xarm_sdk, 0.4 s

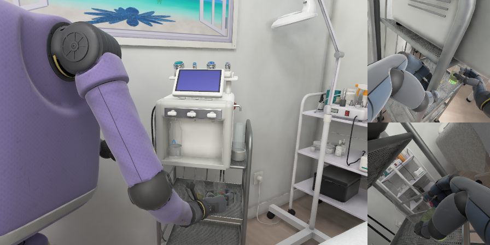R 456 -507 597, 98 4 -17, 4 -100 0, 40, tips 16 12 106, 26 67 107, 7 67 107. L 431 -271 669, -32 -77 -56, -92 38 -1, 9, tips 17 -28 104, 26 -52 107, 7 -53 107. Camera -389 -579 1075, 94 23 -24, 24 -97 0
right.set_servo_cartesian([455.6, -507.4, 596.8, -178.8, -80.1, 1.3])
right.set_gripper_position(407)
right.move_thumb(16.5, 11.7, 105.7)
right.move_index(26.3, 66.9, 106.8)
right.move_middle(7.2, 66.9, 106.8)
left.set_servo_cartesian([430.7, -270.9, 669.4, -179.4, -56.0, -113.1])
left.set_gripper_position(95)
left.move_thumb(17.1, -27.7, 104.4)
left.move_index(26.3, -52.5, 106.7)
left.move_middle(7.2, -52.5, 106.7)

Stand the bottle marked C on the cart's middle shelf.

right.set_servo_cartesian([487.0, -505.8, 561.9, -178.5, -79.8, 0.9])
right.set_gripper_position(257)
right.move_thumb(19.4, 27.8, 102.7)
right.move_index(26.3, 55.8, 104.6)
right.move_middle(7.2, 60.7, 105.6)
left.set_servo_cartesian([429.3, -271.0, 669.0, -179.9, -56.1, -112.7])
left.set_gripper_position(0)
left.move_thumb(18.3, -45.8, 97.4)
left.move_index(26.3, -35.1, 98.6)
left.move_middle(7.2, -42.2, 102.6)
